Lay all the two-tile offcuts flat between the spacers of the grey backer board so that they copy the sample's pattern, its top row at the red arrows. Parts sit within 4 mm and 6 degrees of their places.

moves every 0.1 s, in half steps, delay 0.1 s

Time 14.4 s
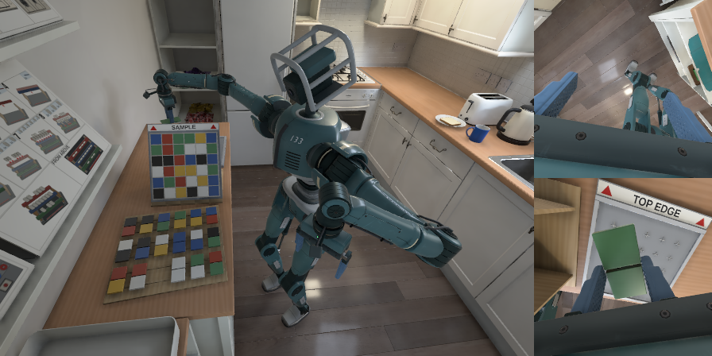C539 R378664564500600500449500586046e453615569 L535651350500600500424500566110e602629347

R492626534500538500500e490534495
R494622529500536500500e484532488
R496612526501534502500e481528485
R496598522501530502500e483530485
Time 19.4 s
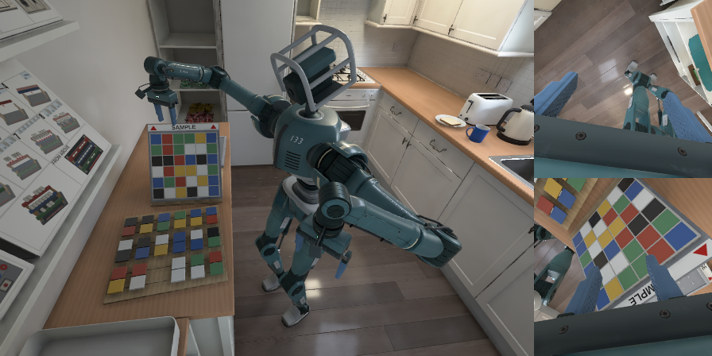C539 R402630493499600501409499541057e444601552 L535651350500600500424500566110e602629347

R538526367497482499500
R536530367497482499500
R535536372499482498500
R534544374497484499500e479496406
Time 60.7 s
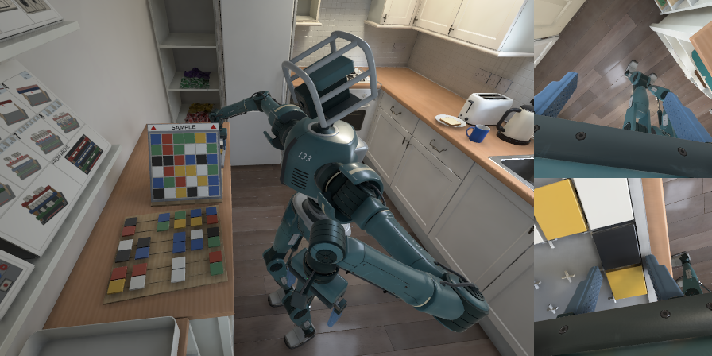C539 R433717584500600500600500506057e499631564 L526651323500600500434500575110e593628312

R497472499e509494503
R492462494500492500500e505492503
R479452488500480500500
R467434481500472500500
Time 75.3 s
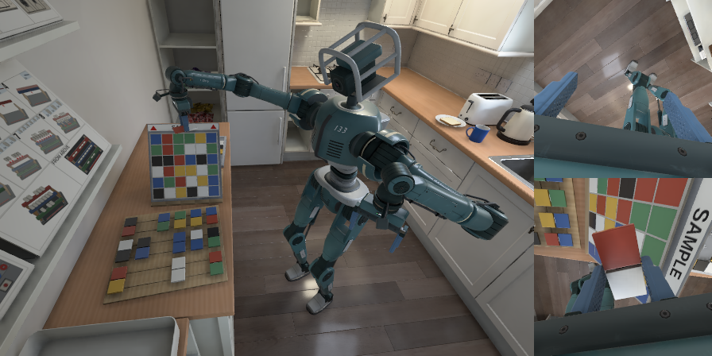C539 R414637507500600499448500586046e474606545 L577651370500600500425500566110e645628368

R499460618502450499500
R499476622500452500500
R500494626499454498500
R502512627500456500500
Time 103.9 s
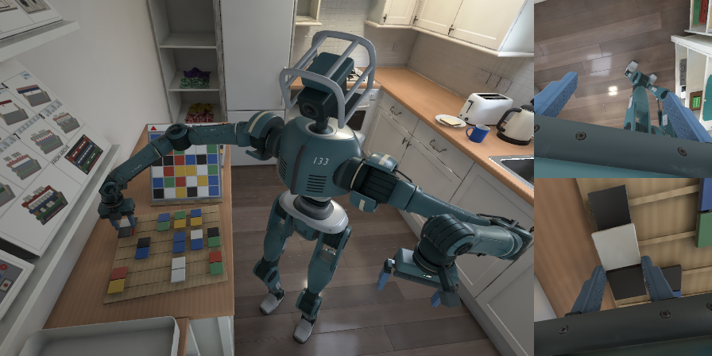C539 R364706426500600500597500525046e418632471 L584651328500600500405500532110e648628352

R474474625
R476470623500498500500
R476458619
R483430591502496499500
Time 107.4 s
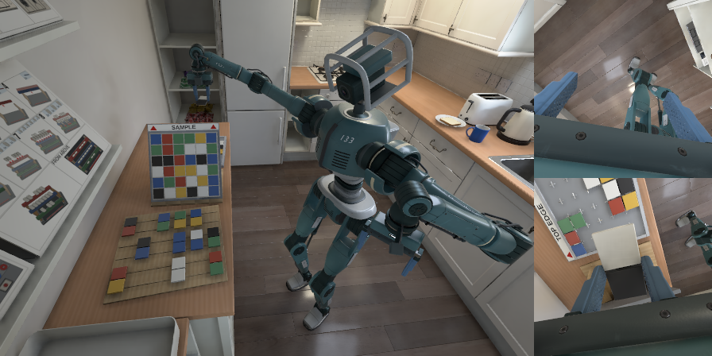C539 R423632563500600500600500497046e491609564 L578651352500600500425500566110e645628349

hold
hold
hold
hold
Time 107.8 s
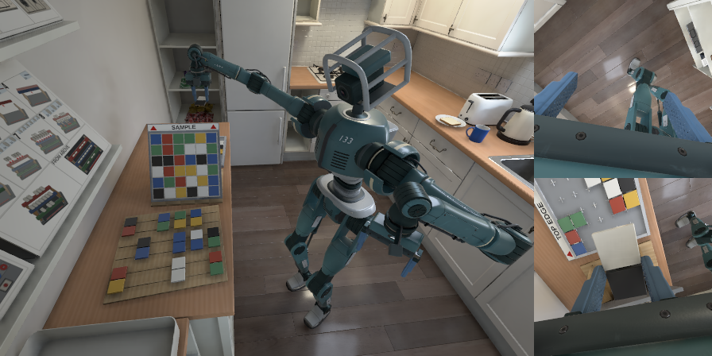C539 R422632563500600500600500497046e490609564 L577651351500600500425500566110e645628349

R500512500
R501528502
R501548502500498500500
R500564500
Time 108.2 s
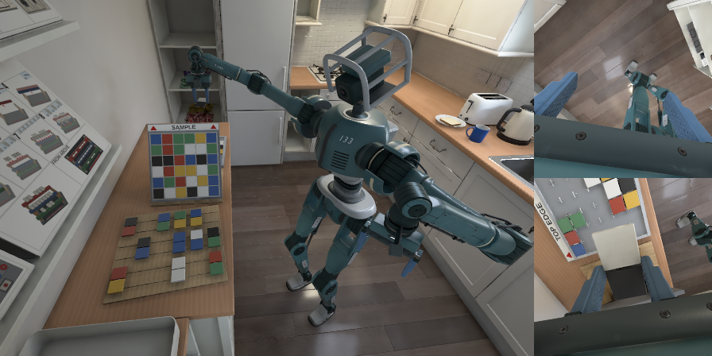C539 R422635563500600500600500497046e491611565 L577651351500600500425500566110e645628349

R503582501500498500500
R505594503500496500500
R509598503500496500500
R513598502498496501500
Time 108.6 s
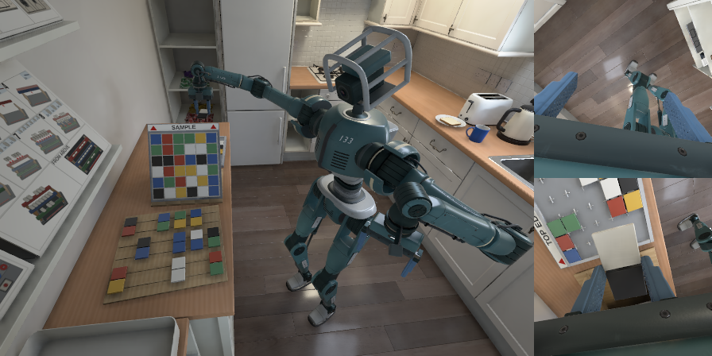C539 R423652563500600501600500499046e494618570 L577651351500600500425500566110e645628349

R517598501498496501500
R519598500500496500500
R518598498
R520596498500496500500
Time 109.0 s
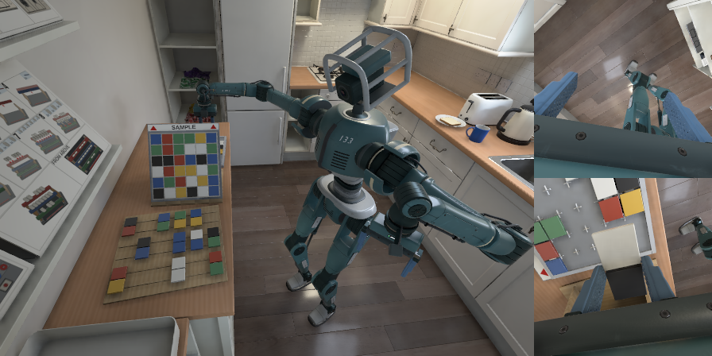C539 R426674563500600500600500502046e500624576 L577651351500600500425500566110e645628349

R524596497
R523594495498496501500
R523586493
R520574490501498502500
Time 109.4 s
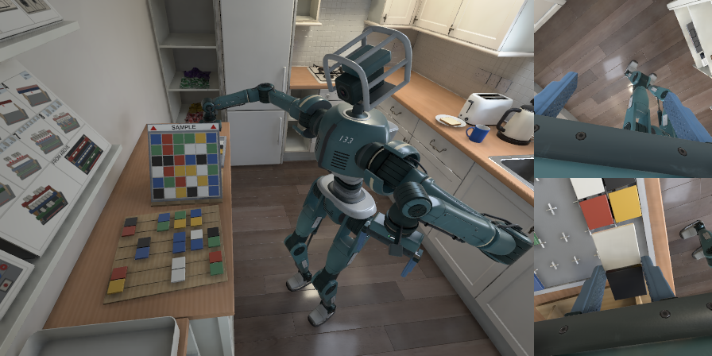C539 R431695562500600500600500504046e502627578 L577651351500600500425500566110e645628349

R518560490
R514546491500498500500
R510530493
R505518496500498500500
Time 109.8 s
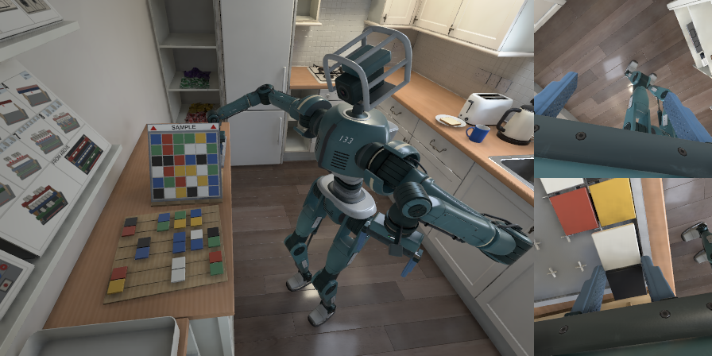C539 R434709560500600500600500505046e502628578 L577651351500600500425500566110e645628349

R504508499
hold
hold
hold
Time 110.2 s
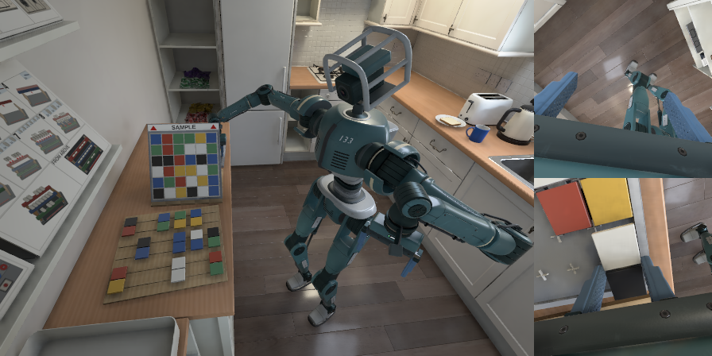C539 R435712559500600500600500506046e502628578 L577651351500600500425500566110e645628349

hold
R498500501
R497500499
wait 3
R502512499
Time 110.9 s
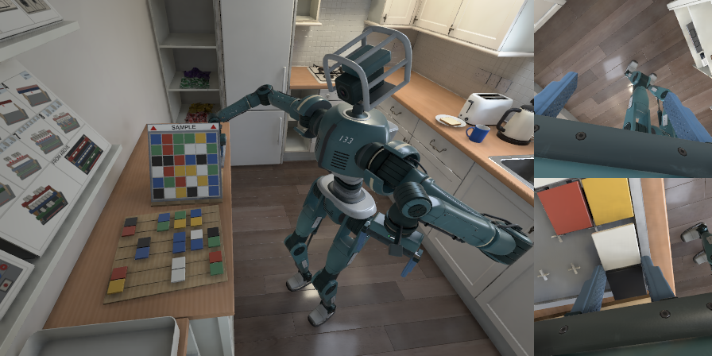C539 R435712559500600500600500506046e502628577 L577651351500600500425500566110e645628349

R503524501500502500500
R503524501
R500516500
R500508500
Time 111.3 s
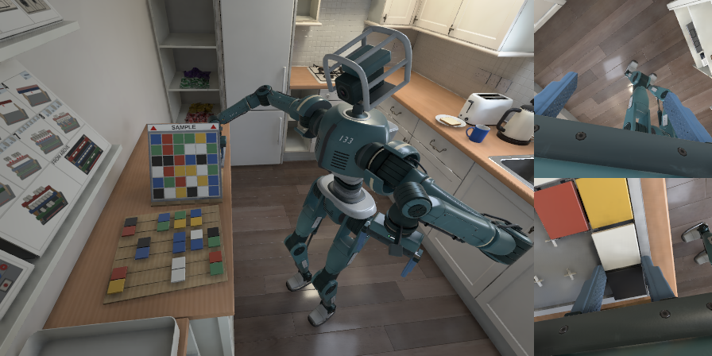C539 R435716559500600500600500505046e501629577 L577651351500600500425500566110e645628349

R500504500500500500511
hold
hold
hold
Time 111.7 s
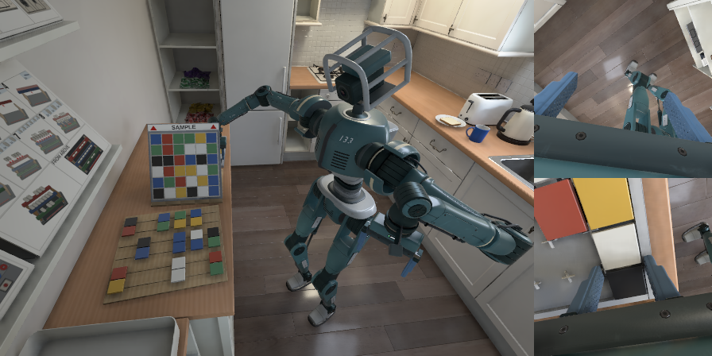C539 R435717559500600500600500505057e501629576 L577651351500600500425500566110e645628349

hold
hold
R500486500
R503474501
R520472510500498500500
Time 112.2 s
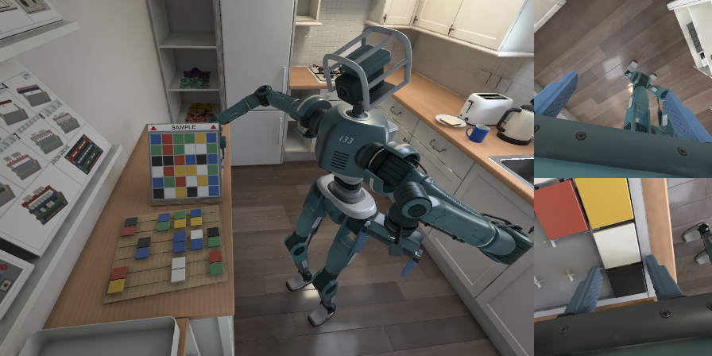C539 R435715559500600500600500505057e501629577 L577651351500600500425500566110e645628349

R541474518500496500500
R565468521500494500500
R582458514500492500500
R594446493500490500500
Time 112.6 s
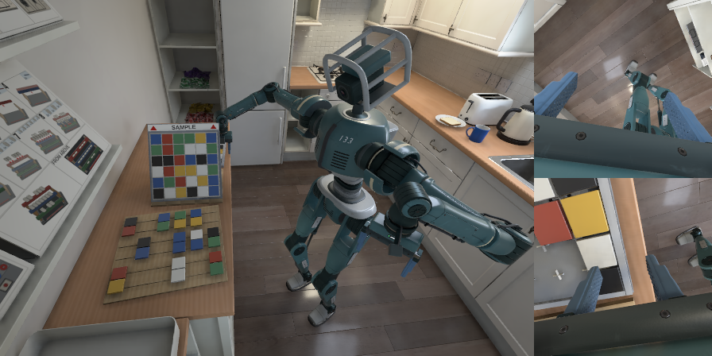C539 R448707563500600500600500510057e515626586 L577651351500600500425500566110e645628349

R597438468499490498500
R588438439499490498500e565496521
R573440418499490498500e539502511
R557440402499490498500e507504502
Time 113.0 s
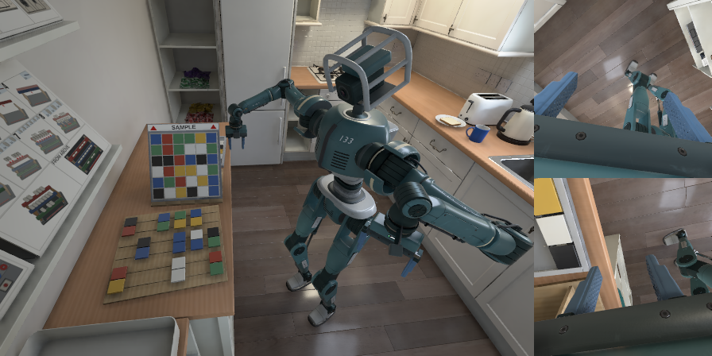C539 R466696554499600500599501516057e528624590 L578651351500600500425500566110e645628349

R544442392499490498500
R527444387499492498500
R517446381499492498500
R502448380497494499500
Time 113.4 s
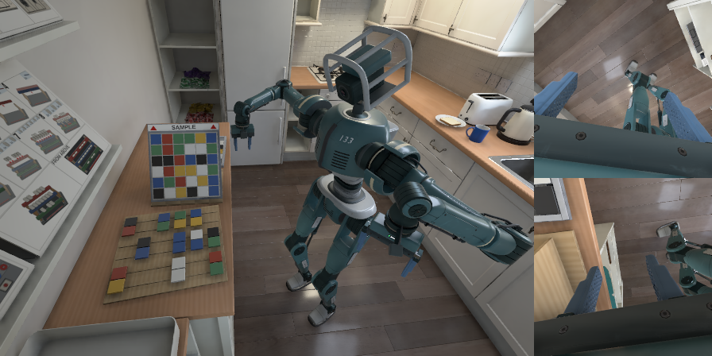C539 R474683532500600501597500523057e525625589 L577651351500600500425500566110e645628349

R491452377497494499500
R475458380
R461464382
R447474385e399492404
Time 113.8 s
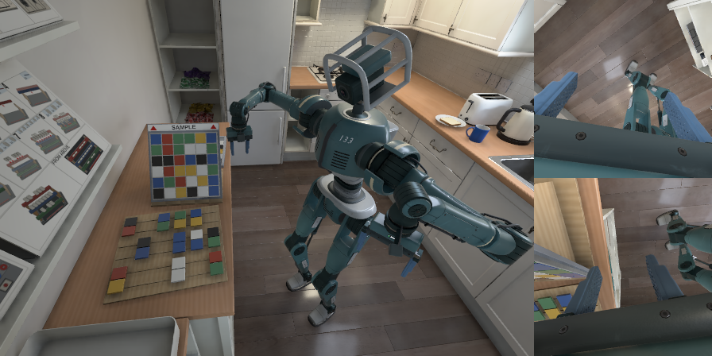C539 R471673506500600500596500526057e502625578 L577651351500600500425500566110e645628349

R439482385e412486400
R434494391
R429506394498502501500
R424524398
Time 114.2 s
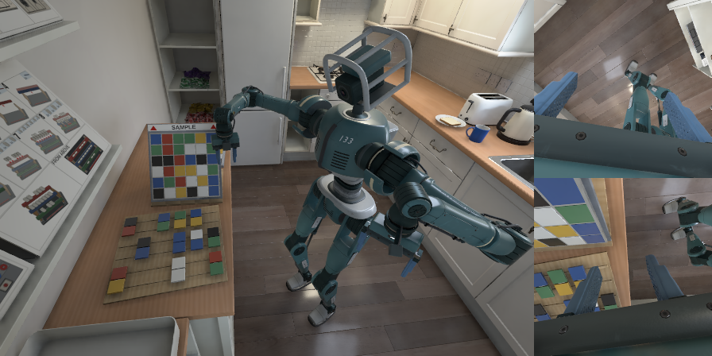C539 R458669482500600501597499526057e482623556 L577651351500600500425500566110e645628349

R423540403498502501500
R428560411500502500500
R433576420
R439592433499504503500
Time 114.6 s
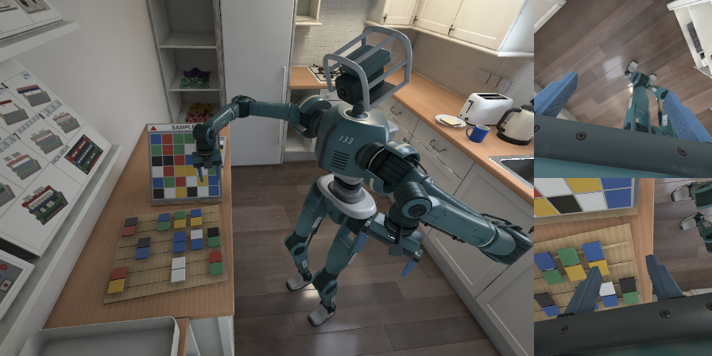C539 R442679461501600501597498524057e473626532 L577651351500600500425500566110e645628349

R447600443499504503500
R457600457
R465592467501502502500
R472578477
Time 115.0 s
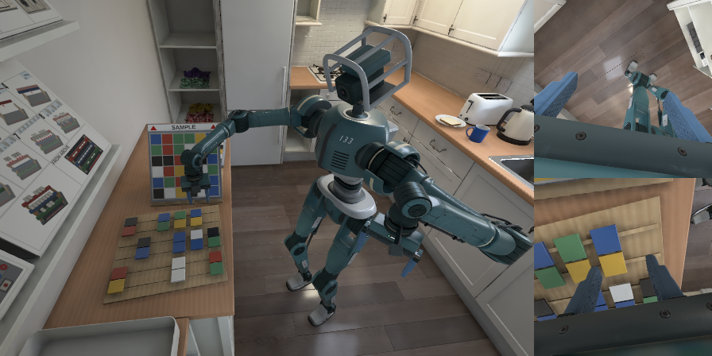C539 R432698449501600501597499522057e472635514 L577651351500600500425500566110e645628349

R479562486
R486544494499500503500
R491528497
R494514500
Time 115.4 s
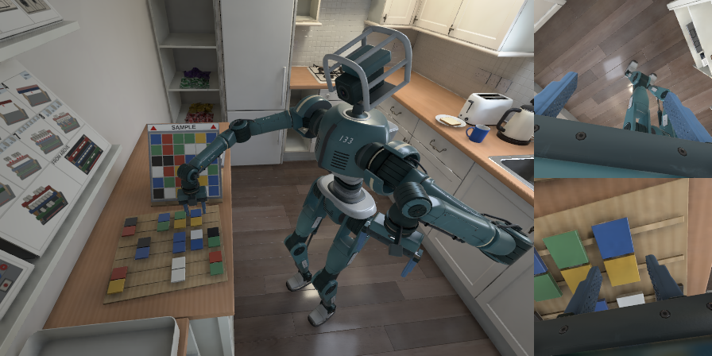C539 R428710446501600500598499521057e474641504 L577651351500600500425500566110e645628349

hold
hold
hold
R497504503
R495510506
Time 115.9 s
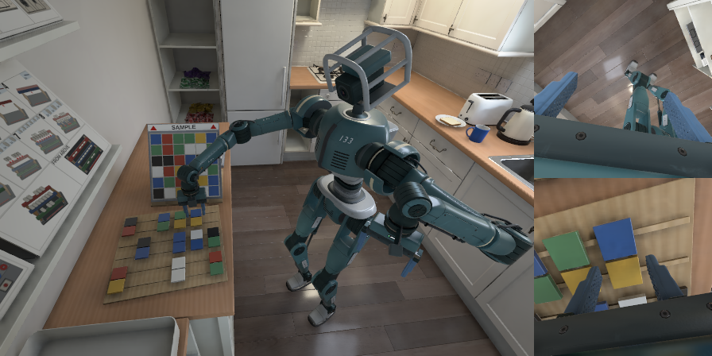C539 R428711446500600500598500522057e474642503 L577651351500600500425500566110e645628349

R497518505
R499524503
R500520500
R500512500
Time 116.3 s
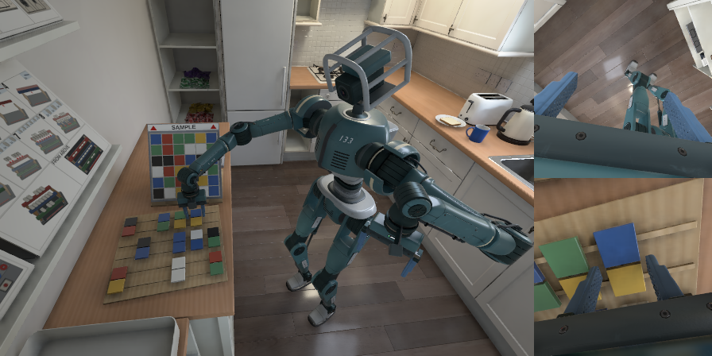C539 R427715447500600500598500522057e474644503 L577651351500600500425500566110e645628349

R500506500
hold
R500500500
R500498500500500500481
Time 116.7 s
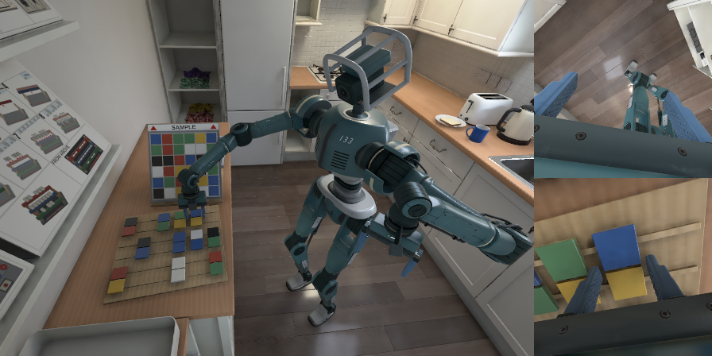C539 R427716447500600500598500522057e475645502 L577651351500600500425500566110e645628349

hold
hold
hold
R500500500
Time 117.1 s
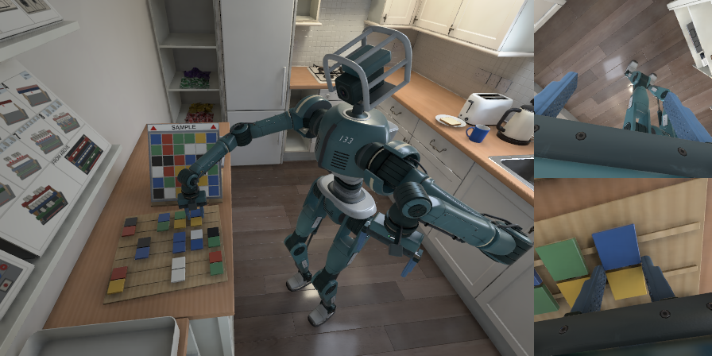C539 R427716447500600500598500522046e475644502 L577651351500600500425500566110e645628349

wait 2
R500488500
R499474503
R495458512500496500500
R491448526500490500500
R485430540500484500500
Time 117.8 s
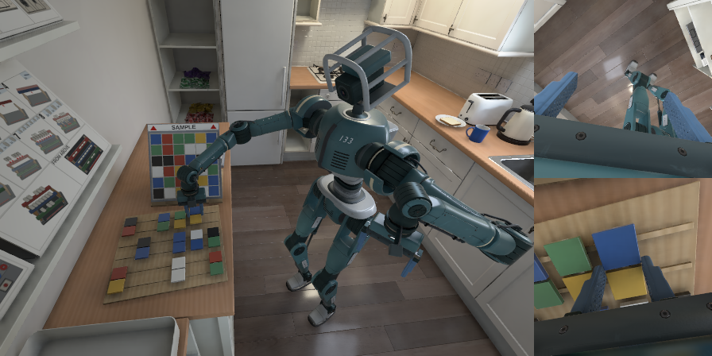C539 R427711448500600500597500523046e474642504 L577651351500600500425500566110e645628349

R483414552499480498500
R482398562499478498500
R482392571500476500500
R484390576500474500500
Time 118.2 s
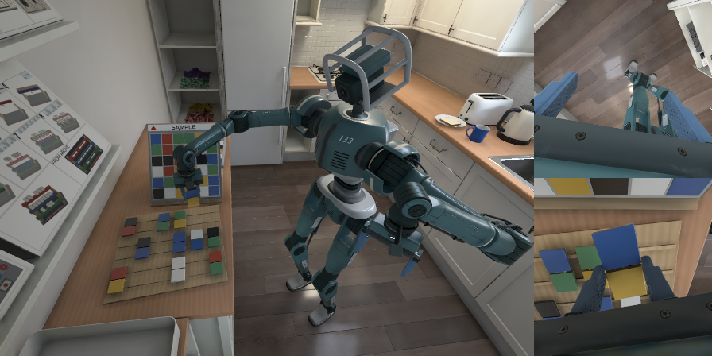C539 R423693458500600500593500536046e472633516 L577651351500600500425500566110e645628349

R487392578500474500500
R488392581500476500500
R489396585500476500500
R490398589502476499500
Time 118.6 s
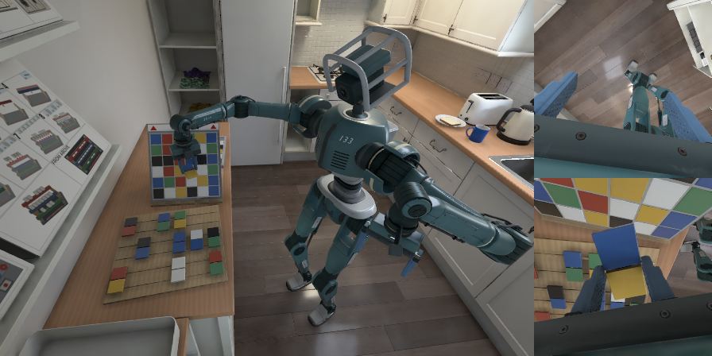C539 R420670475500600500585500553046e472623529 L577651351500600500425500566110e645628349

R493400590502476499500
R494404594499476498500
R493408597499476498500
R493414603502476499500e521460533
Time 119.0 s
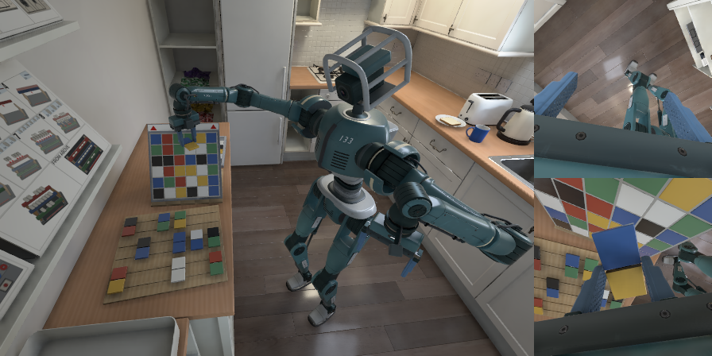C539 R419648495500600500574500568046e476615539 L577651351500600500425500566110e645628349

R493422605503478501500e523454533
R493438599500482500500e521464527
R495454583500486500500
R496472560502490499500
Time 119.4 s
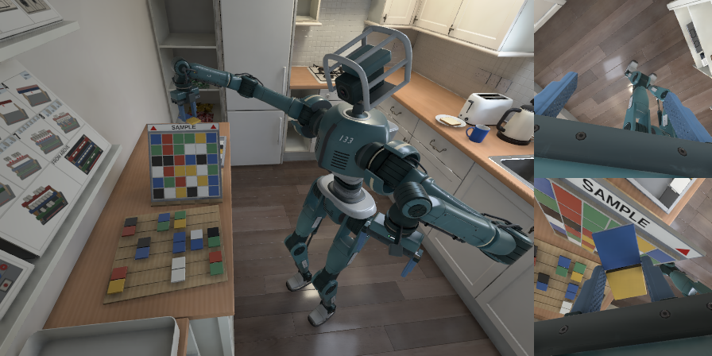C539 R417632517500600500562500579046e480607546 L577651351500600500425500566110e645628349

R497484537502494499500
R499494517500496500500
R499498504
hold
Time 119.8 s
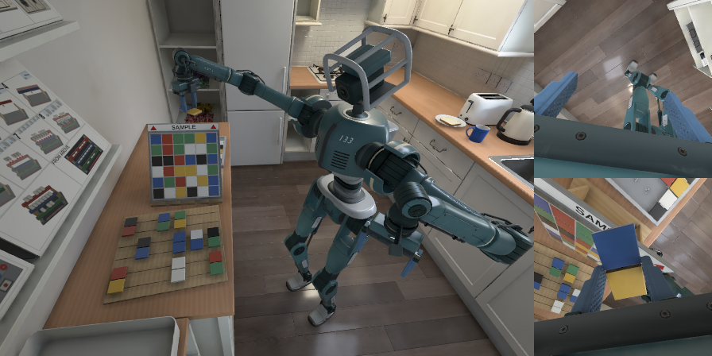C539 R417628527501600500557500582046e481605548 L577651351500600500425500566110e645628349

hold
hold
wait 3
B504499498
B515497493
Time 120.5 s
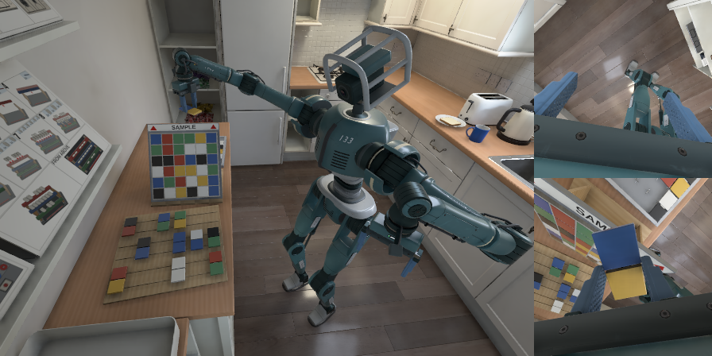C539 R417628526500600500557500582046e481605548 L577651351500600500425500566110e645628349

R497502499 B530493486
B543490479
B552488474
B555487473
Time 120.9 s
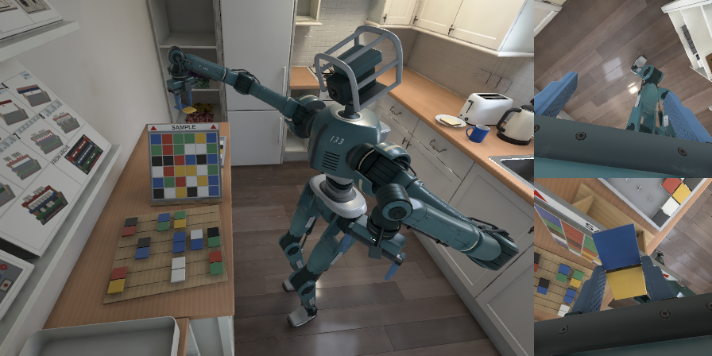C539 R408627530500600500560500580046e473605549 L562651349500600500427500568110e630628344

B552487474
B545489477
B534492483
B519496490
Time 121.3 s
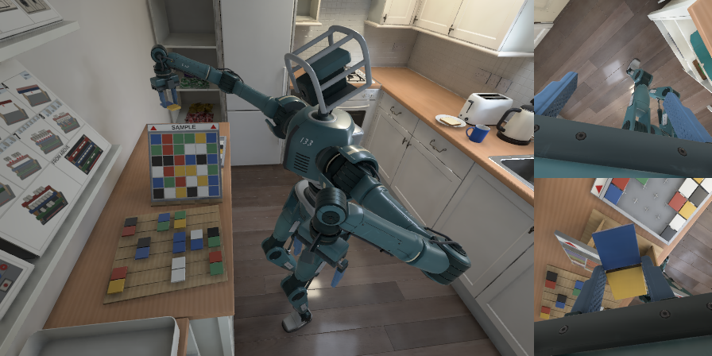C539 R390628538501600500566500575046e457605551 L529651345500600500433500574110e597628335

hold
hold
hold
hold
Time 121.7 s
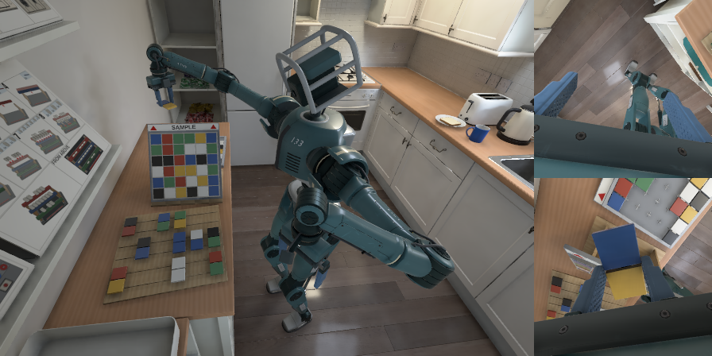C539 R387628540500600500568500574046e454605552 L523651345500600500434500575110e590628334

hold
hold
hold
hold
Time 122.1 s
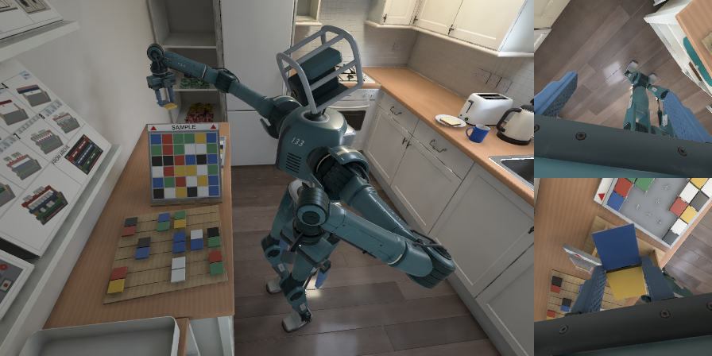C539 R387628540500600500568500574046e454605552 L523651345500600500434500575110e590628334

hold
R501508510500498500500
R505518523500494500500
R509532541500490500500
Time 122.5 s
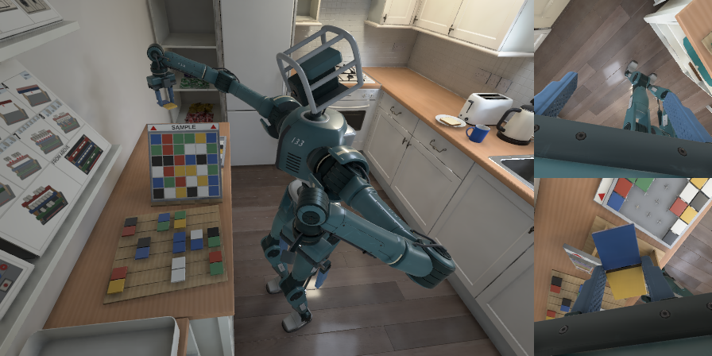C539 R387628540500600500567500574046e454605553 L523651345500600500434500575110e590628334

R509546556500488500500
R512562565500484500500
R515574569500480500500
R517582566500476500500
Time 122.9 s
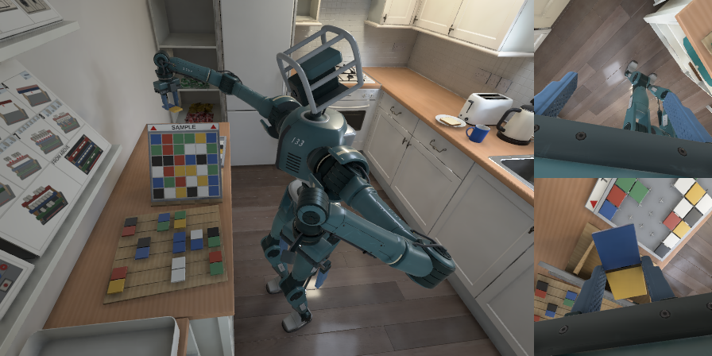C539 R389638551500600500560500580046e458611560 L523651345500600500434500575110e590628334

R517586562500474500500
R518590557500474500500
R519592553500474500500
R518594551498474501500
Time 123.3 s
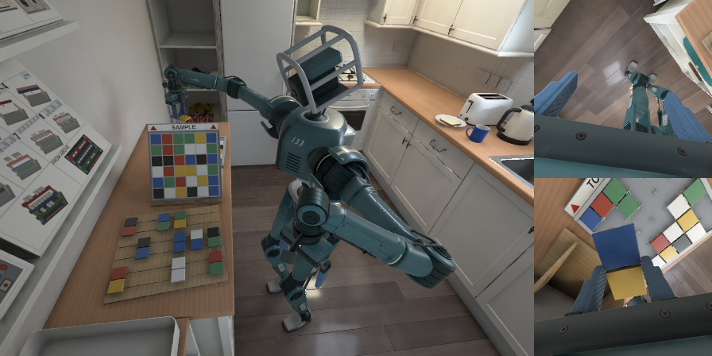C539 R393657565501600500544500590046e465619569 L523651345500600500434500575110e590628334

R519594548498474501500
R519596547500474500500
R518596545501474502500
R518596543501474502500
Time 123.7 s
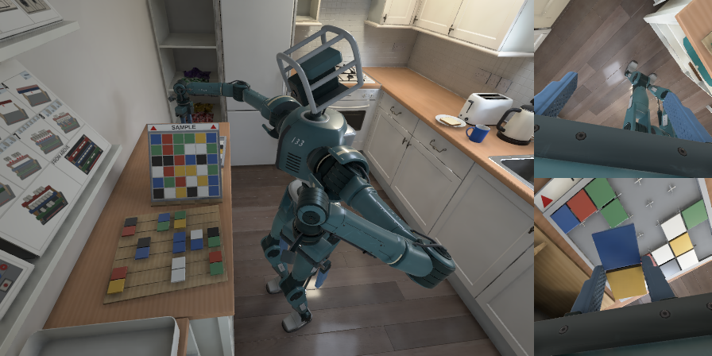C539 R396678575501600500525500597046e471624574 L523651345500600500434500575110e590628334

R518594543500474500500
R516588539500474500500
R514576531500478500500
R512560526500484500500
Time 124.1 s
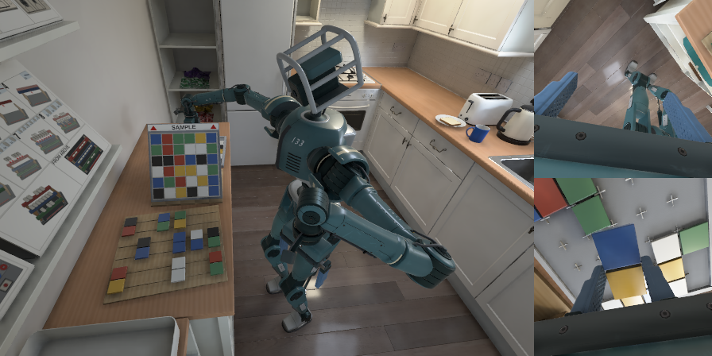C539 R400699584500600500506500600046e473628575 L523651345500600500434500575110e590628334

R510546520500488500500
R507532515500490500500
R502520508
R501510504501498502500
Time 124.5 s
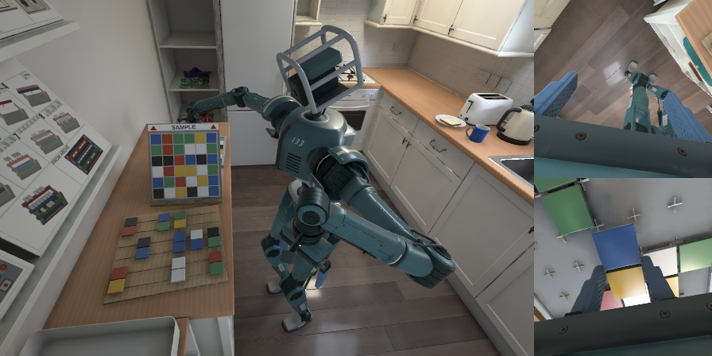C539 R402710589500600500496500600046e472631574 L523651345500600500434500575110e590628334

hold
hold
hold
hold
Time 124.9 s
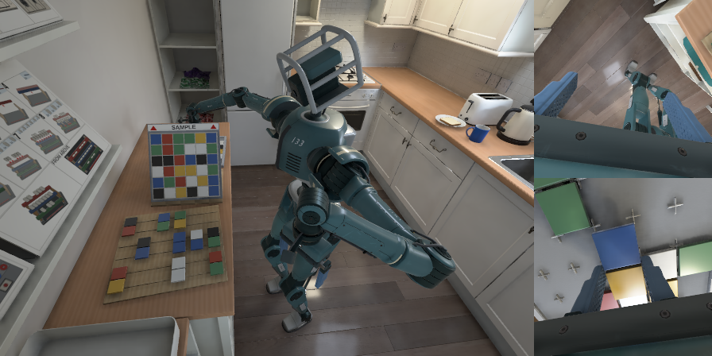C539 R402711589499600500495500600046e472631574 L523651345500600500434500575110e590628334

hold
R500498500
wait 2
R500512500499498498500
R500524500e482502489
R500524500e484500490
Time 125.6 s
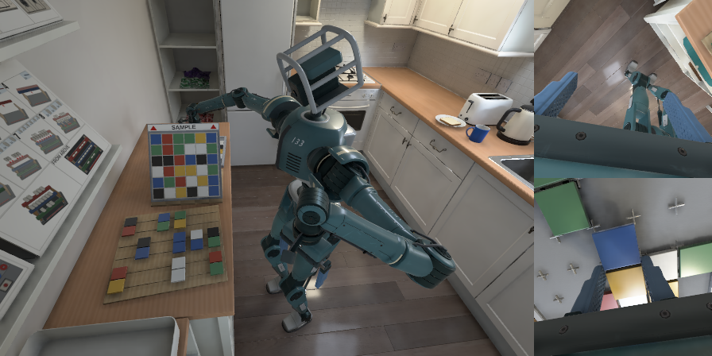C539 R402713589500600499494501600046e471632574 L523651345500600500434500575110e590628334

R498514501e494506495
R500508500e499506498
R500504500500500500511
hold
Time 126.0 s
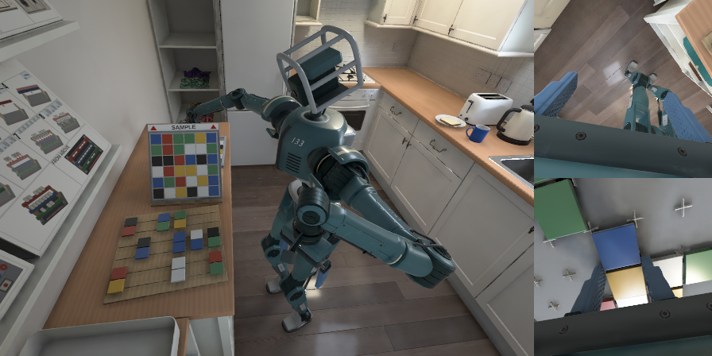C539 R402716589500600500494500600046e469633572 L523651345500600500434500575110e590628334

hold
hold
hold
hold
R500486500
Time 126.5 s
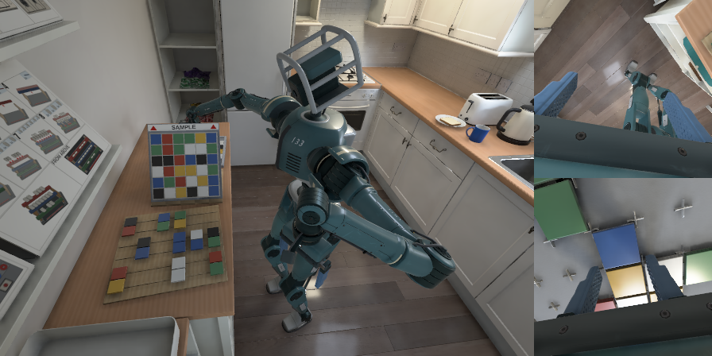C539 R402716589500600500494500600057e469633572 L523651345500600500434500575110e590628334

R500472500500498500500
R498458494500494500500
R495448483500488500500
R492428475500482500500
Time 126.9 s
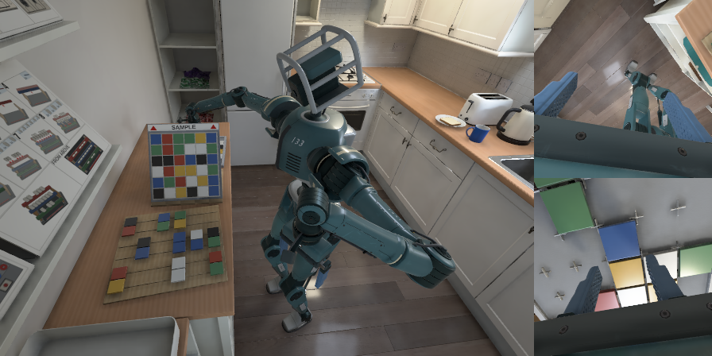C539 R402709588500600500491500600057e471631574 L523651345500600500434500575110e590628334

R492408469500478500500
R491392463500474500500
R489384457500472500500
R490380455499470498500
